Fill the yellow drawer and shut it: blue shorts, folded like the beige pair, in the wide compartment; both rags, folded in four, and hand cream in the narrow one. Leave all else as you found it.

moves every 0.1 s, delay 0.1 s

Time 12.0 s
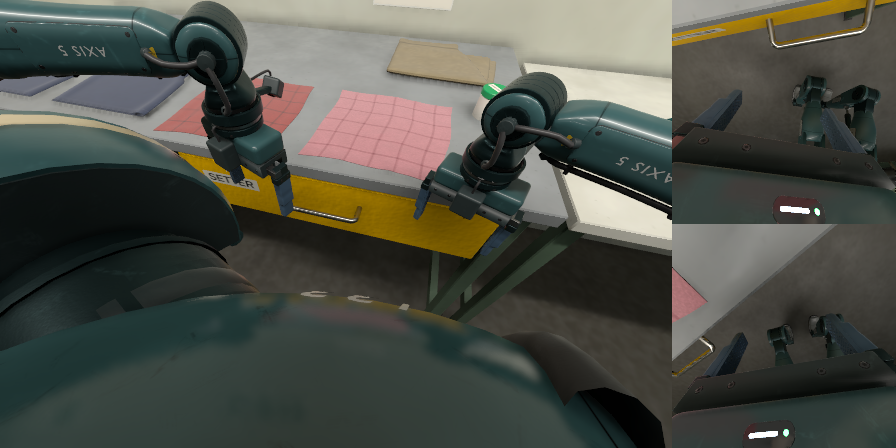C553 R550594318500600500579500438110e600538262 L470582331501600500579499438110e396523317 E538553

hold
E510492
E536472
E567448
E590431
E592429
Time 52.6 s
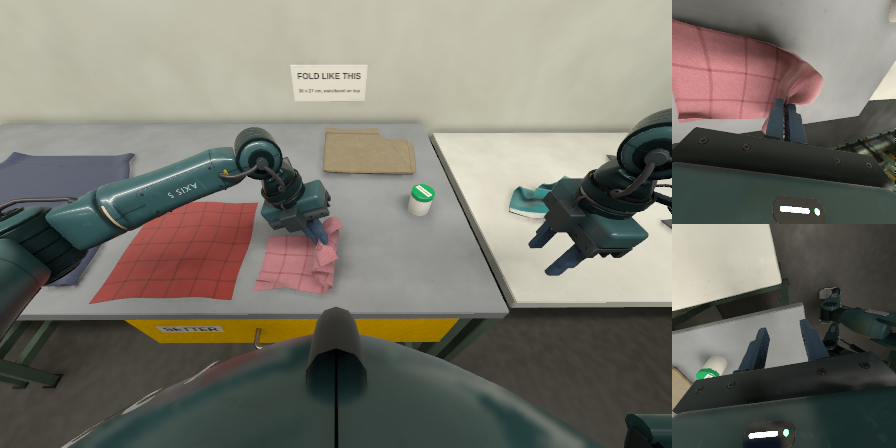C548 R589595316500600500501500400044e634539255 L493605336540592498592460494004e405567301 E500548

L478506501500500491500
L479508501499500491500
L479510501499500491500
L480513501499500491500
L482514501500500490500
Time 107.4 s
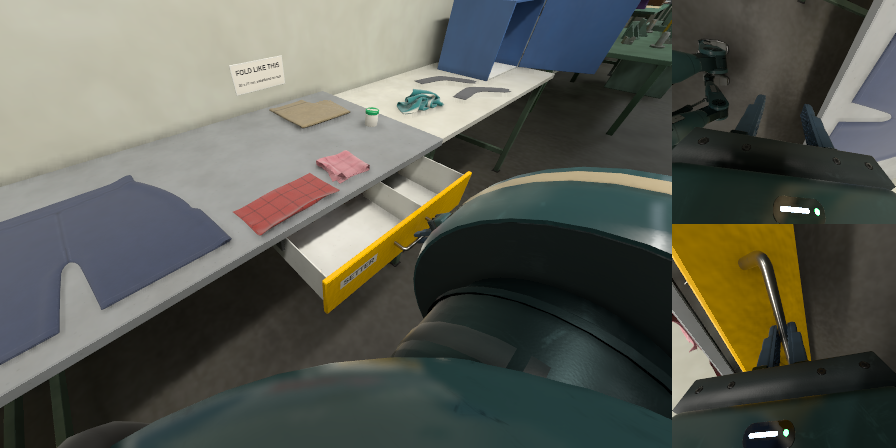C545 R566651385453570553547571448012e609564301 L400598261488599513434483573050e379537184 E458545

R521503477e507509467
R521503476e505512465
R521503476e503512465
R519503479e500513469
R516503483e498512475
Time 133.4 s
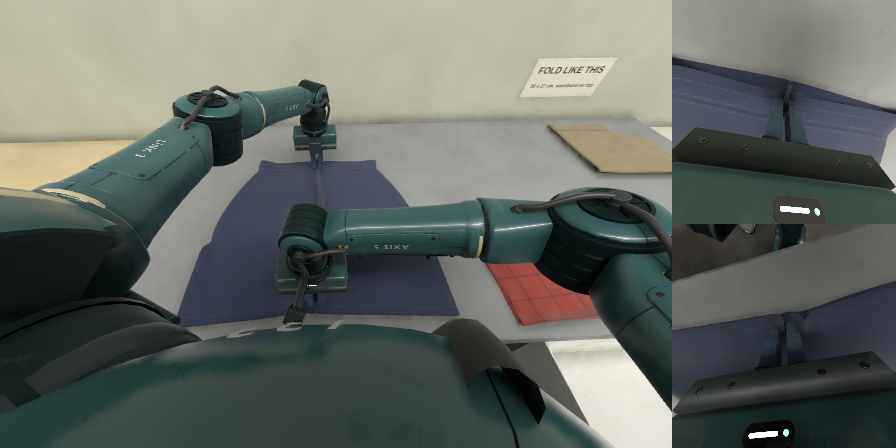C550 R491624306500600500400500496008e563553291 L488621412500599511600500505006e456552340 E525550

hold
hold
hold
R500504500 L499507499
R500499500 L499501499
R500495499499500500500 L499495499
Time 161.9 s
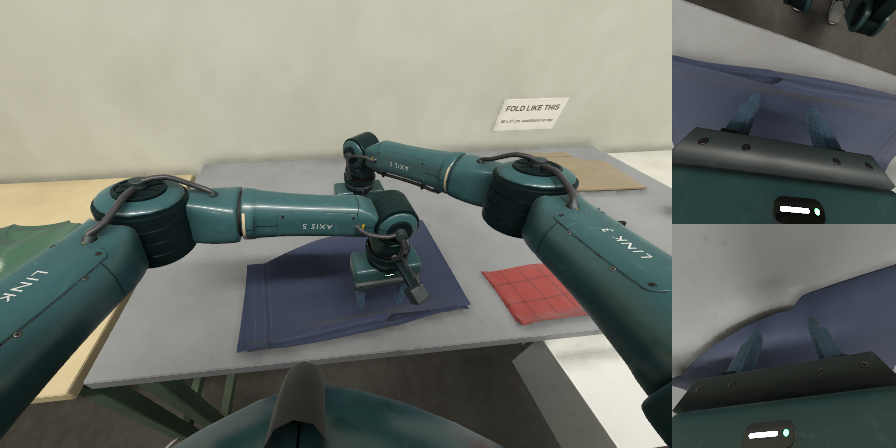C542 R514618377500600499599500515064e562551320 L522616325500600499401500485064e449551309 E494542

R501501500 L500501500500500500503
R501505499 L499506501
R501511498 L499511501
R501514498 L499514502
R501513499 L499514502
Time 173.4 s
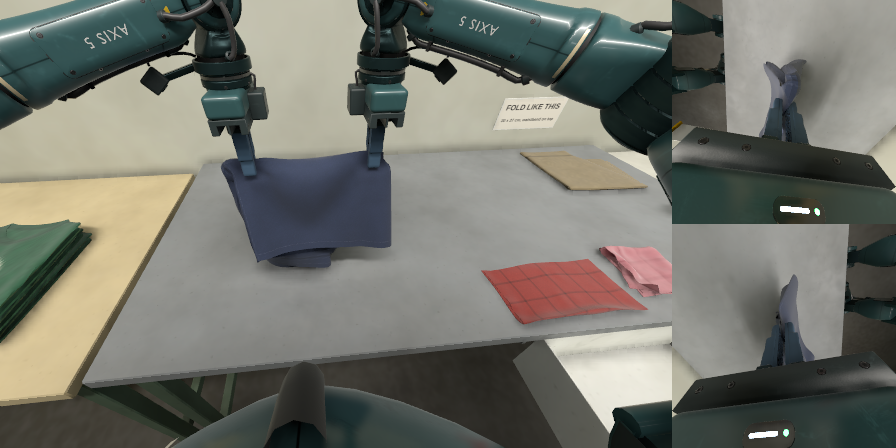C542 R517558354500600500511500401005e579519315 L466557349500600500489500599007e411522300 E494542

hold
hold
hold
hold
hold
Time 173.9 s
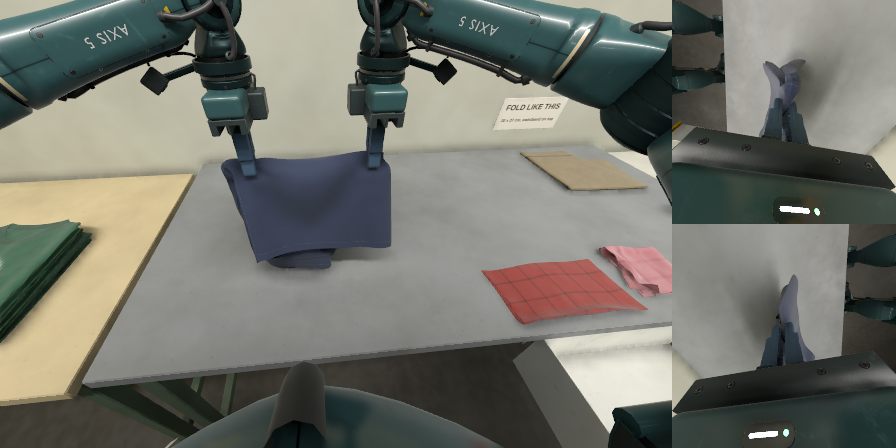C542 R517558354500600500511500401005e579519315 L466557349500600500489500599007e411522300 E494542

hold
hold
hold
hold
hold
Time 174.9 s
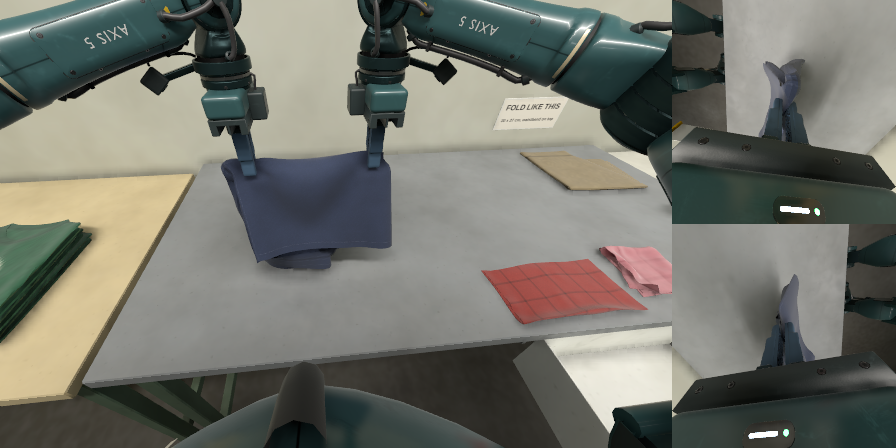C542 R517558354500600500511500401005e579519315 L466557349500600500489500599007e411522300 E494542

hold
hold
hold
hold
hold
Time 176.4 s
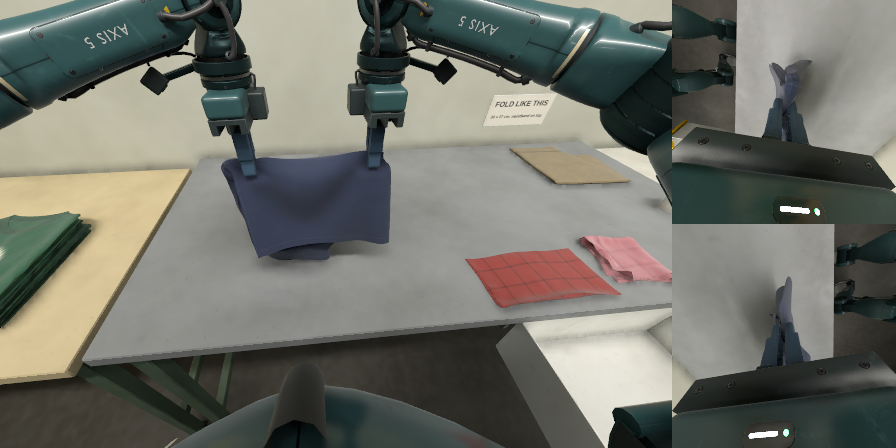C542 R517558354500600499511499401005e577519317 L466557349500600499489501599007e410522302 E494542

B448469500
B444467500
B442466501
B441465501
B442466500
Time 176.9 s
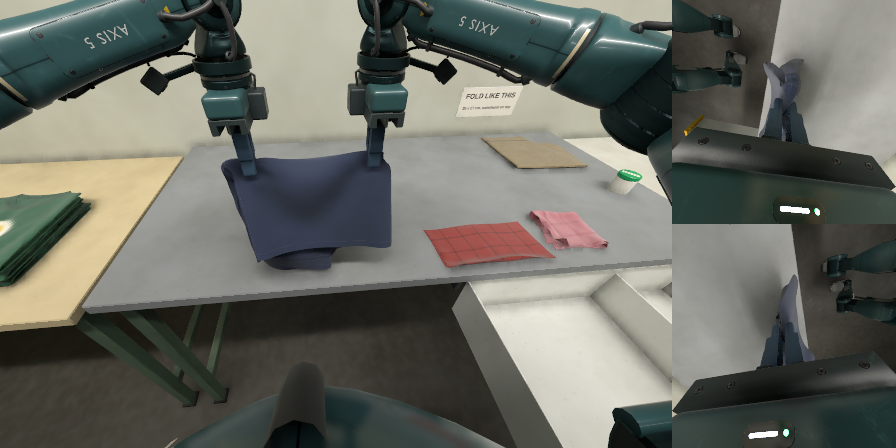C542 R517558354500600500511500401005e576519318 L465557349500600500489500599007e409522303 E494542

B443466500
B447468501
B451471501
B458475500
B465479500
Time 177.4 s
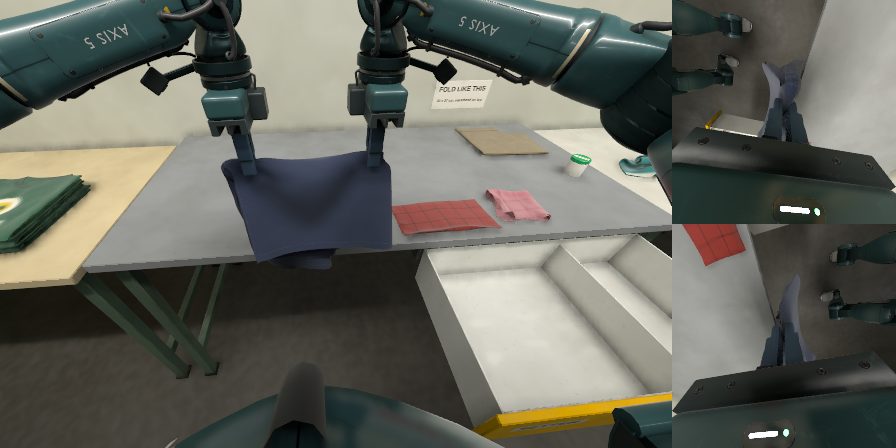C542 R516558354500600500511500401005e577519317 L465556349500600500489500599007e409522302 E494542

B473484500
B481489500
B491495500
B497498500
B500497500
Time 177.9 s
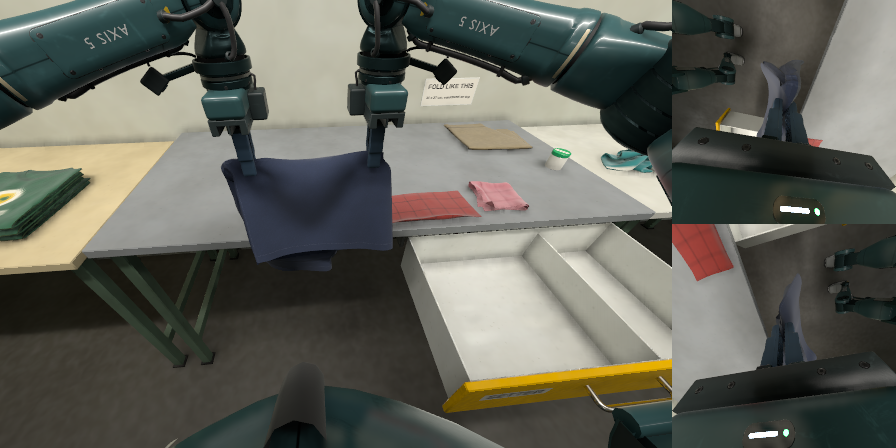C542 R517558354500600500511500401005e578520315 L465556349500600500489500599007e411522300 E494542

B500494500
B500491500
B500488500
B500485500
B500483500
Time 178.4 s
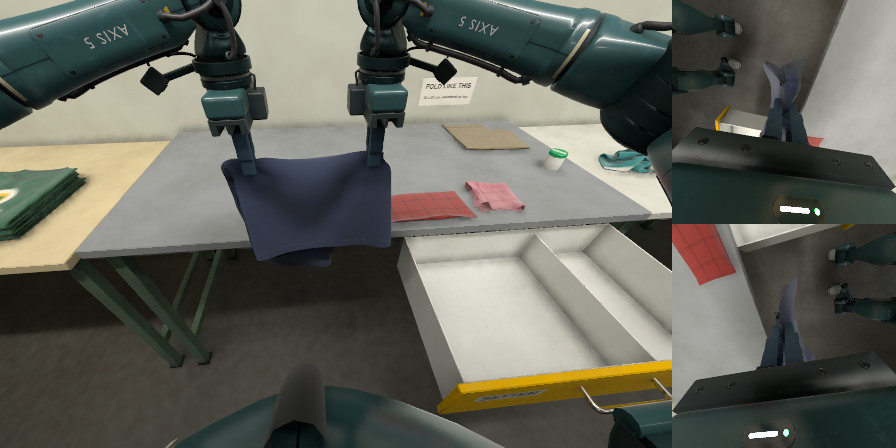C542 R517558354500600500511500401005e578519315 L466557349500600500489500599007e411522300 E494542

B499480500
B499478500
B500475500
B500473500
B500470500
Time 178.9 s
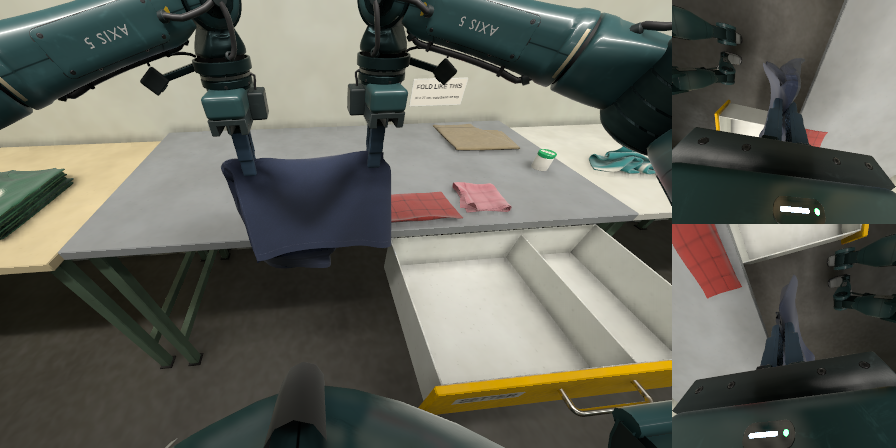C542 R517558354500600500511500401005e579519315 L466557349500600499489501599007e411522300 E494542

B500468500
B500467500
B500466500
B500464500
B500463500
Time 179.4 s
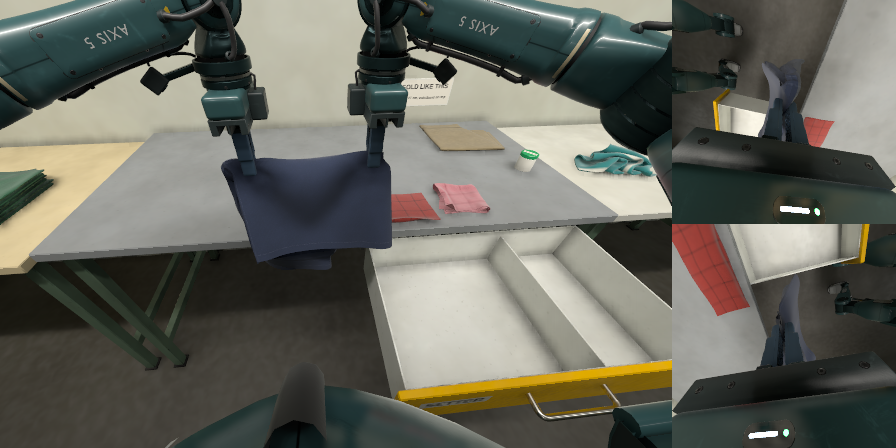C542 R517558354500600500511500401005e577519315 L466557349500600500489500599007e410522300 E494542

B500461500
B500461500
B500460500
B500460499
B500459499
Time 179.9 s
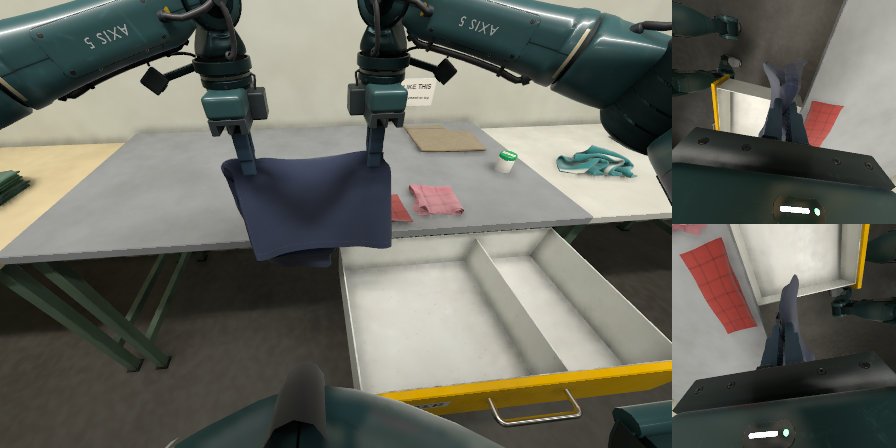C542 R517558354500600500511500401005e579519315 L466557349500600500489500599007e411522300 E494542

B500459500
B500459500
B500460500
B500461500
B500462500
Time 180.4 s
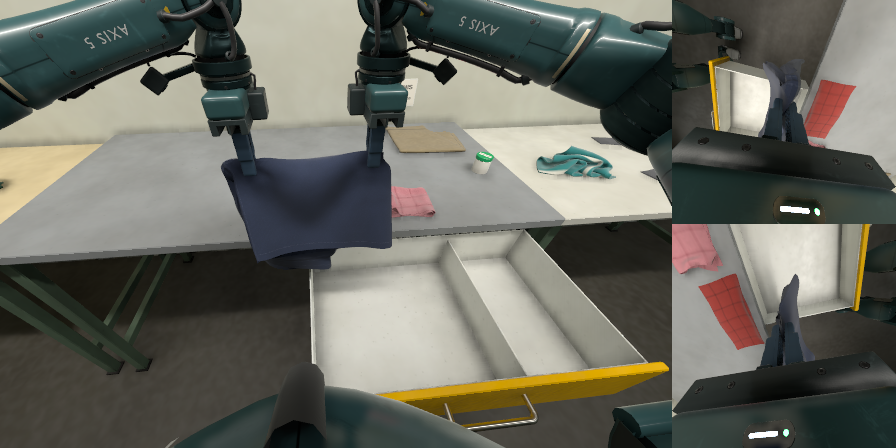C542 R517558354500600500511500401005e576519315 L465557349500600500489500599007e409522300 E494542

B500463500
B500464500
B500465500
B500467500
B500469500
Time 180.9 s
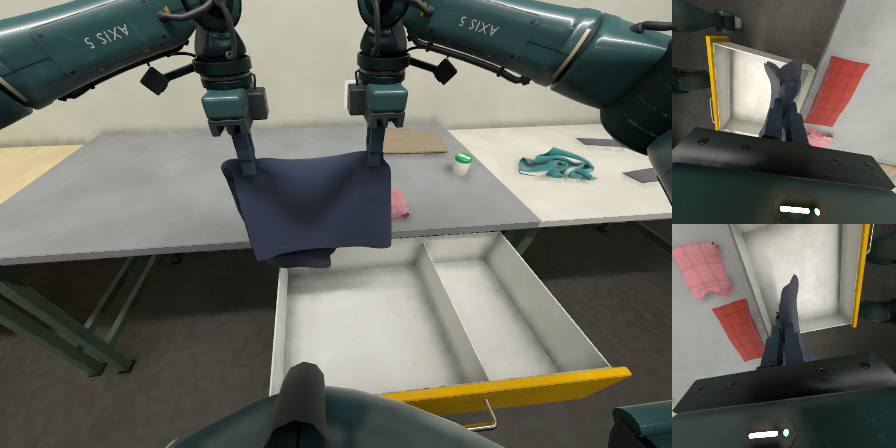C542 R517558354500600500511500401005e577519315 L465557349500600500489500599007e410522300 E494542

B500471500
B500473500
B500476500
B500478500
B500481500
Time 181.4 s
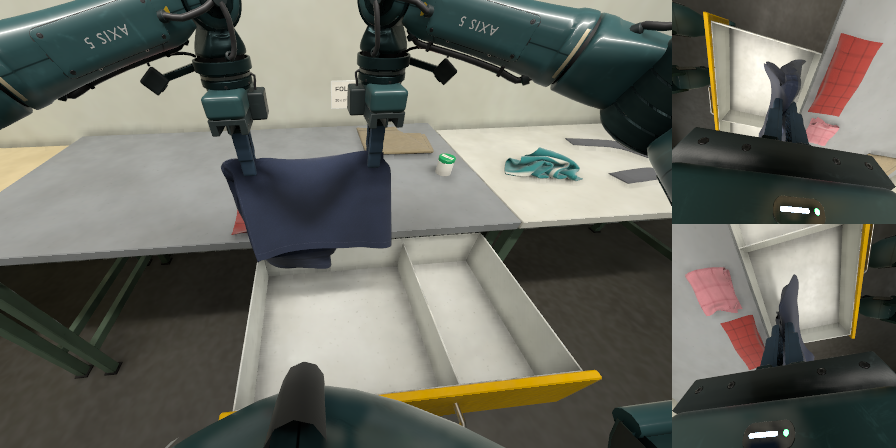C542 R517558354500600500511500401005e577519315 L465557349500600500489500599007e410522300 E494542

B500483500
B500486500
B500488500
B500491500
B500494500
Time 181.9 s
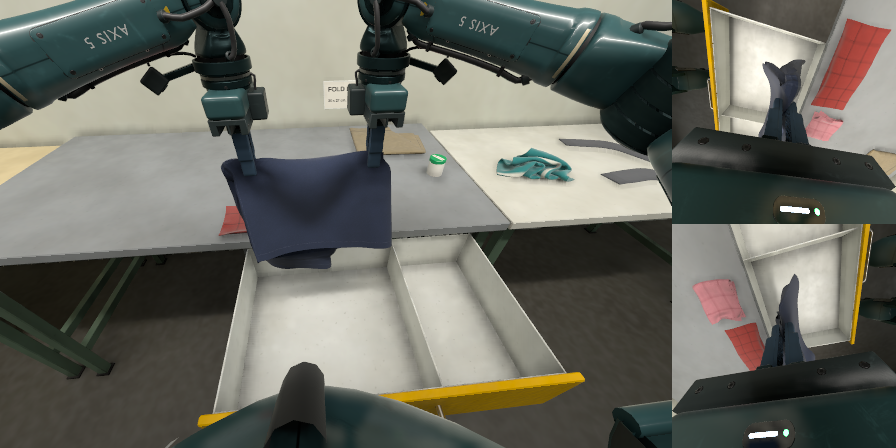C542 R517558354500600500511500401005e578519315 L466557349500600500489500599007e411522300 E494542

hold
hold
hold
hold
hold
hold
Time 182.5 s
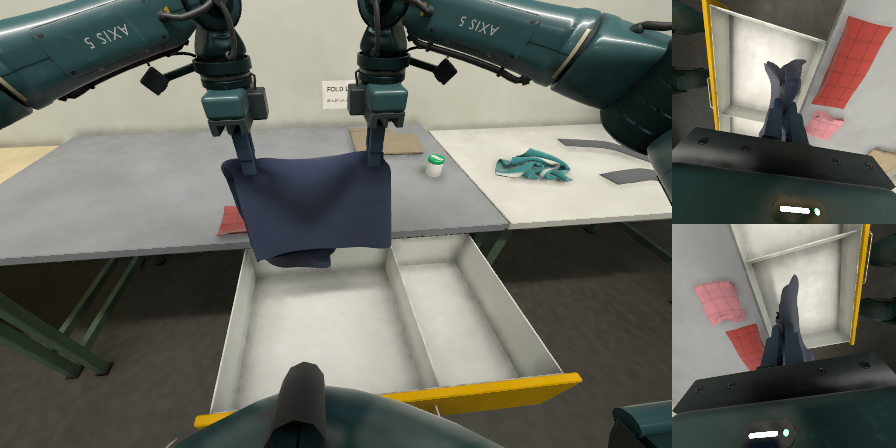C542 R517558354500600500511500401005e578519315 L466557349500600500489500599007e411522300 E494542

hold
hold
E501501
E508512
E518530
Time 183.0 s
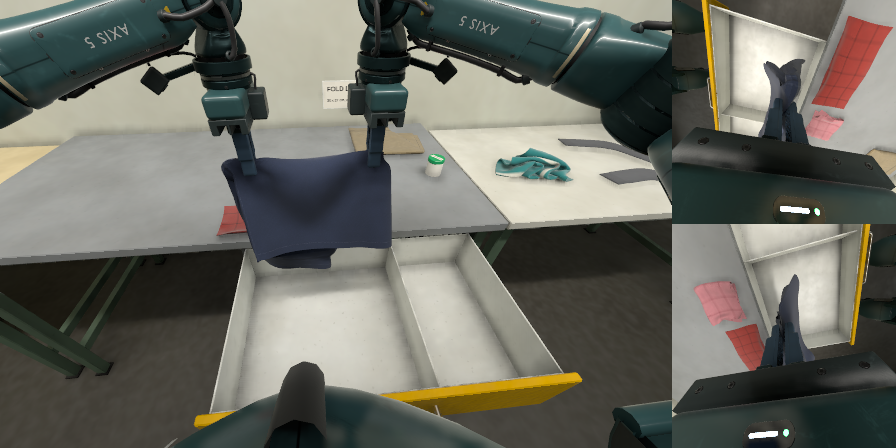C542 R517558354500600500510500401005e579519315 L466557349500600500489500599007e412522300 E494542

E525542
E522538
hold
hold
hold
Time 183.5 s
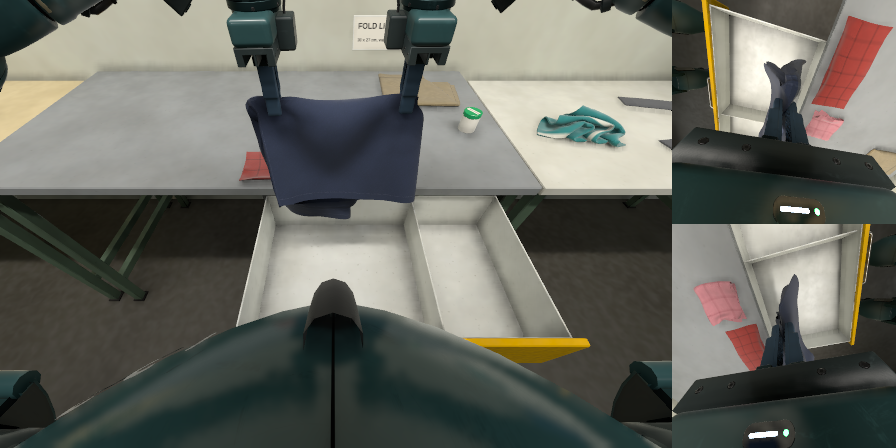C552 R529555354500600500500500400005e586517308 L478554354500600500499500600007e419519310 E500552

hold
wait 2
R501511509 L501511509
R502522518 L502523518500501500500
R503528522500501500500 L503529523500501500500
R503528521501501500500 L502528521501501500500
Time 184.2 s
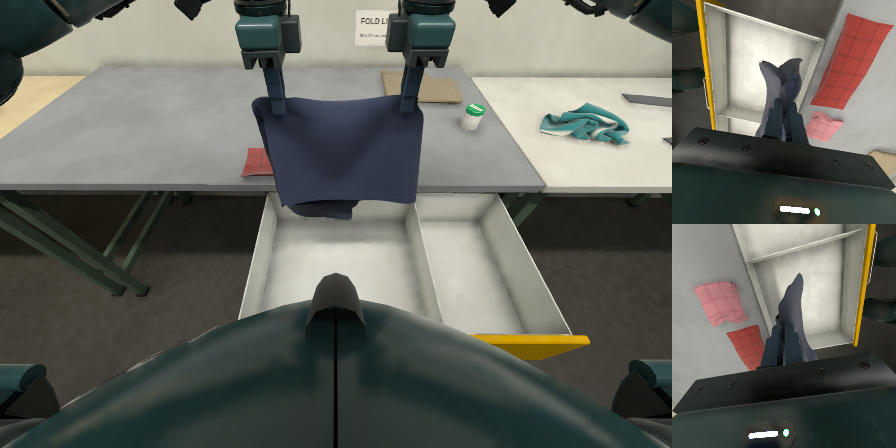C552 R529560357500600499500499400005e585519310 L478558358500600499500501600007e421522312 E500552

R501528515 L501528515
R500530510502500500500 L501530510502501500500
R500530508 L500530508502500500500
R501530508502501500500 L500530507502500500500
R500530508502501500500 L500531507502500500500
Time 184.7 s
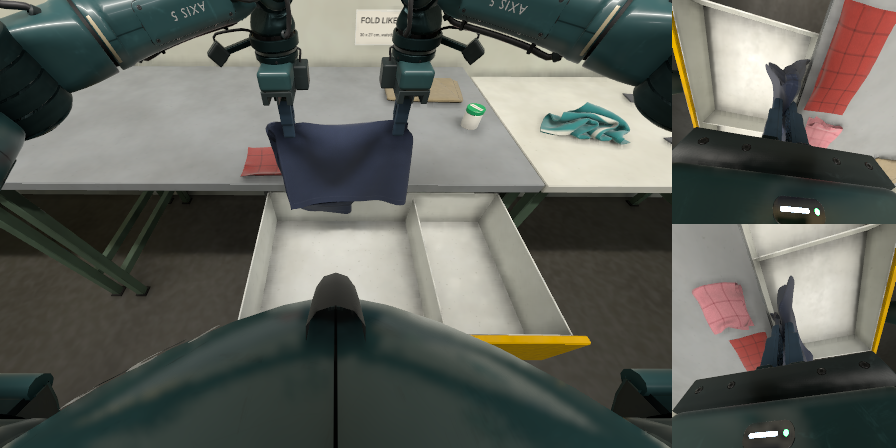C552 R530576365500600501500501400005e584527312 L479574366500600501501499600007e423529314 E500552

R500530508502500500500 L500529507
R500526508502500500500 L500525508502500500500
R500520510502500500500 L500521509
R500518510502500500500 L500519510502500500500
R500518511502500500500 L500518510502500499500
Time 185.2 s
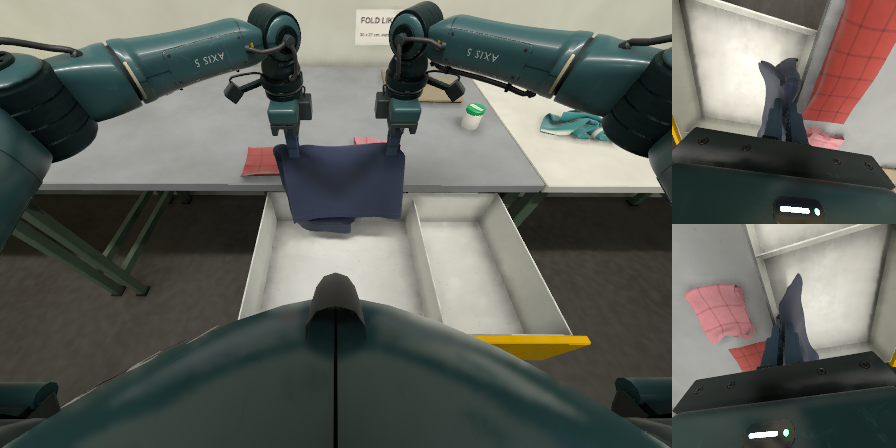C552 R530590370500600504499504400005e582534313 L479589370500600504501496600007e425536315 E500552

R500519510502500500500 L500518510502500499500
R500517510 L500518510502500500500
R500514507502500500500 L501514508
R500511505 L501511504501501500500
R500509503 L500509503502500500500
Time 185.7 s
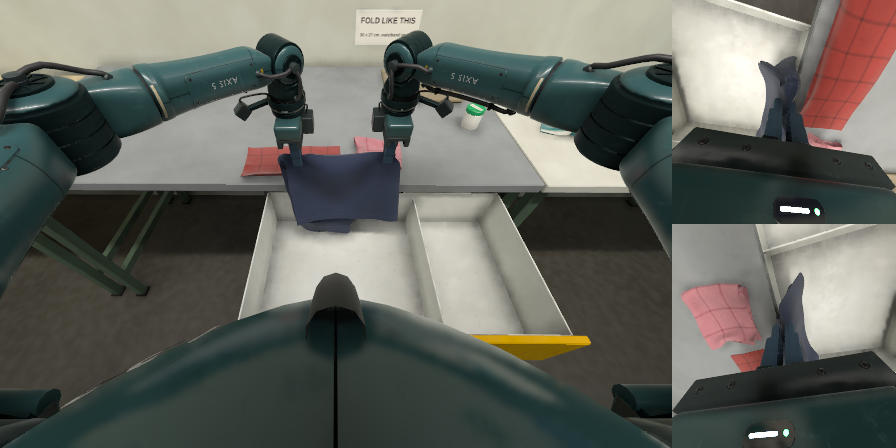C552 R530600375500600508500508400005e579539314 L479599375500600507501493600007e428542316 E500552

R500509502501501500500 L499509502
R500512497 L500511497501500500500
R501514492 L500514491
R500515489 L500515488
R499515488 L500515487
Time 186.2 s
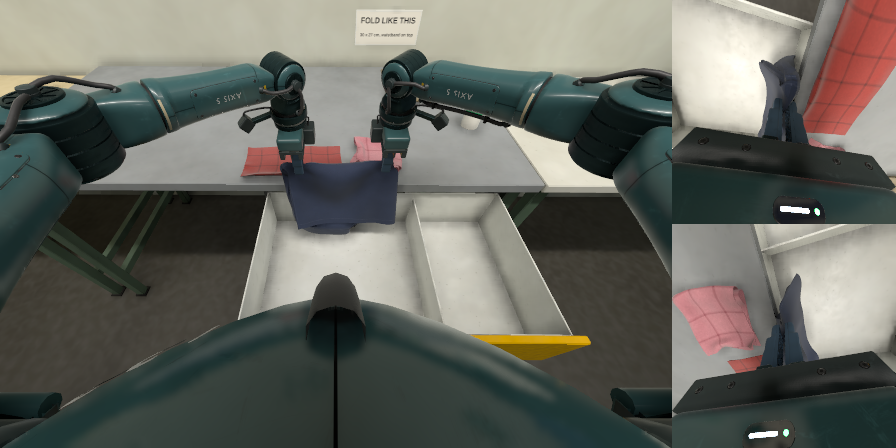C552 R530607374500600509499509400005e581542314 L479605374500600509501491600007e426545315 E500552

R500516485 L500516485
R500516484 L500516484
R500517483 L500516483
R500516484 L500514484
R500510490500500501500 L500510489
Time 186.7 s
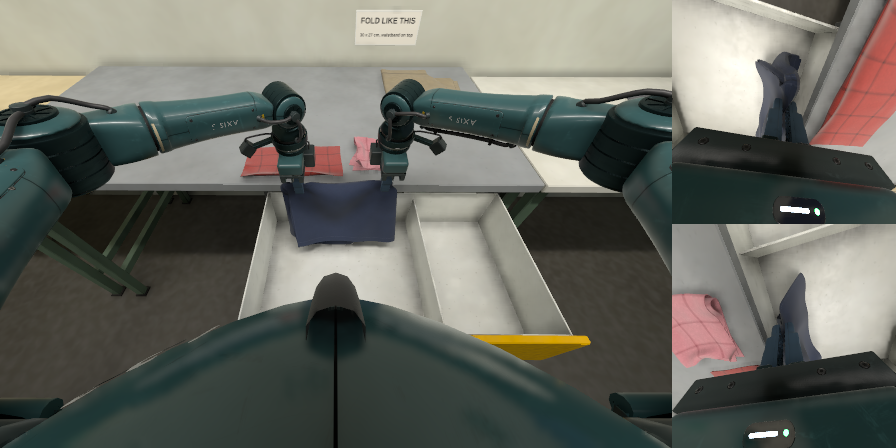C552 R530615367501600509499509400005e584545312 L479613367500600509501491600007e422548314 E500552

L500503496
hold
hold
hold
hold
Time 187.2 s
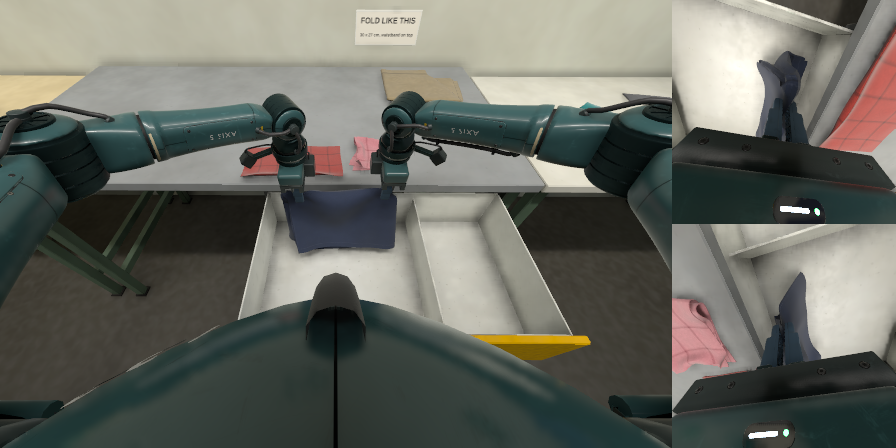C552 R530617364500600508499508400005e586546311 L479616364500600509501491600007e420549313 E500552

hold
hold
L501499500
hold
hold
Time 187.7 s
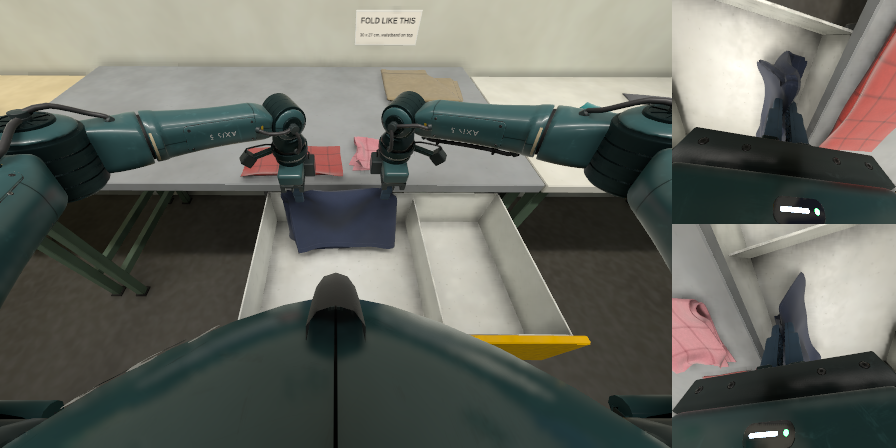C552 R530617364500600508499508400005e586546311 L479616364500600509501491600007e420549313 E500552

hold
hold
hold
hold
R500507492 L500506493
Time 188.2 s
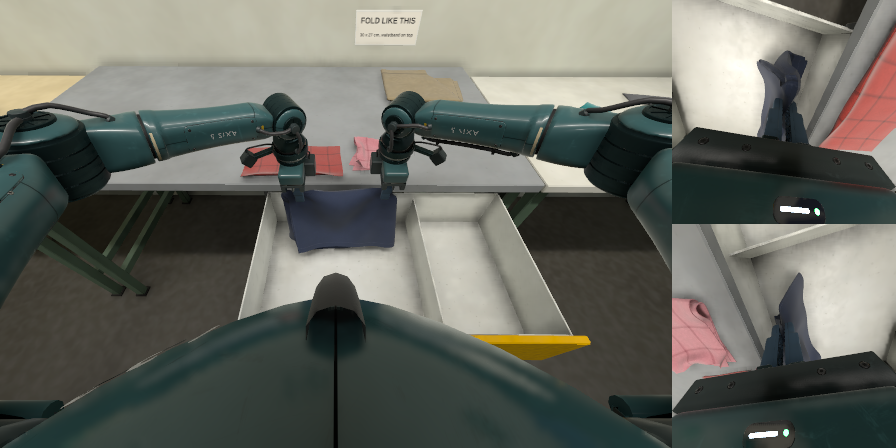C552 R530617364500600508499508400005e586546311 L479616364500600509501491600007e420549313 E500552

R500514485 L500513486
R500517482 L499517482
R500516483 L500516482
R500517482500500500500e506503497 L500517480
R499516481 L500515480
